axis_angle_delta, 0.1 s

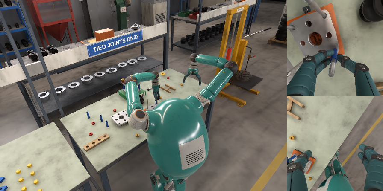R 367 -413 222, 0 0 -100, -66 -75 0, 121, tips 0 -70 145, 12 68 146, -12 68 147. L 474 -114 86, -7 -2 -100, 99 -8 -7, 5, tips 0 11 145, 12 -10 146, -12 -11 146. Base. Camera -786 547 1111, 76 -32 -57, -42 -90 -5

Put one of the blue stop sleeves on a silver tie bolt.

right position: 0.0 0.0 0.0; gripper: 12.0; thumb: 0.0 0.0 0.0; index: 0.0 -0.1 0.0; middle: 0.0 0.0 0.0
left position: 0.0 0.1 -0.1; rotation: 0.91 0.23 -0.35 0.1; gripper: 0.0; thumb: 0.0 -0.1 0.0; index: 0.0 0.1 -0.1; middle: 0.0 0.1 0.0
base: 0.0 0.0 0.0
